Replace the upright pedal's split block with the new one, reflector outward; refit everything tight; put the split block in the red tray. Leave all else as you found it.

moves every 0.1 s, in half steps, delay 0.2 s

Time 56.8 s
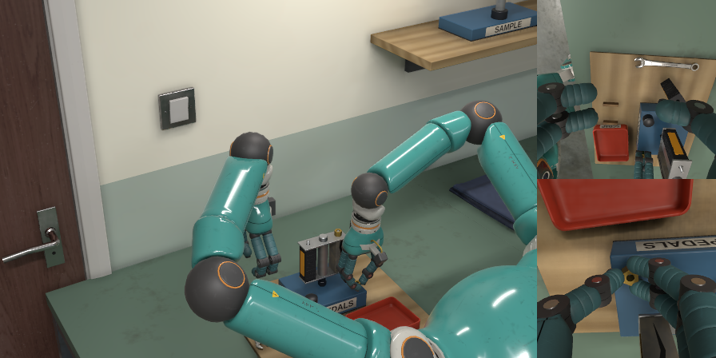C529 R546756592496599510410500456003t500489645i512509647m488510647e609678625 L492713549500600500456500590045t500532629i512470631m488470631e481673477

Rt500499500i500501500m500501500
Rt500498500i500503500m500503500
R500502500t500497499i500504500m500504500
Rt500496500i500506501m500505500
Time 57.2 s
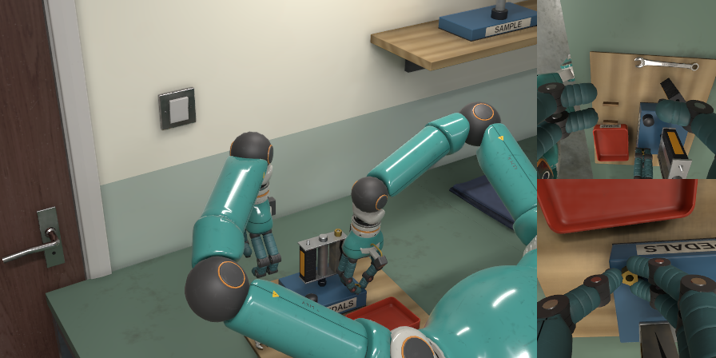C529 R546757592496599510410500456006t500487646i512509646m488511647e609679626 L492713549500600500456500590045t500532629i512470631m488470631e481673477

Rt500492500i500511501m500508500
Rt500494500i500513501m500507499
Rt500497500i500513501m500506499
Ri500511501
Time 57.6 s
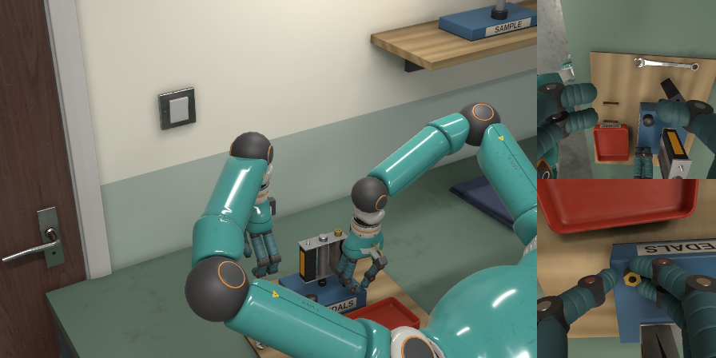C529 R546757592496599510410500456020t500481645i512516646m488519647e609679626 L492713549500600500456500590045t500532629i512470631m488470631e481673478

Rm500502500
R500494500m500499500
R500490500m500497500
R500492500i500498500
